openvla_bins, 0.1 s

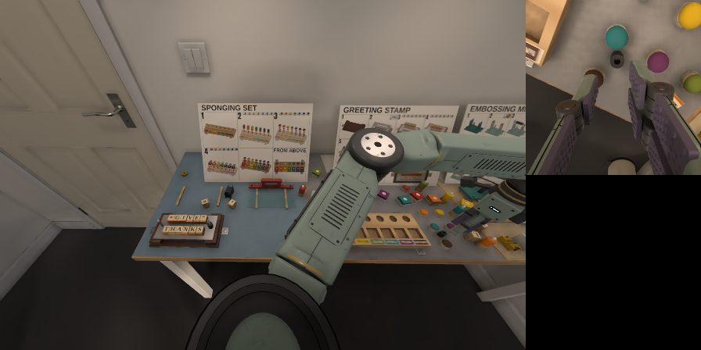R 570 149 504, 0 70 71, 88 -34 34, 28. Base. Head 0 46. Camera 539, 0 -70 -72

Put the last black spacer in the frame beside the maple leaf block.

128 128 128 128 128 128 60 128 128 128 128 128
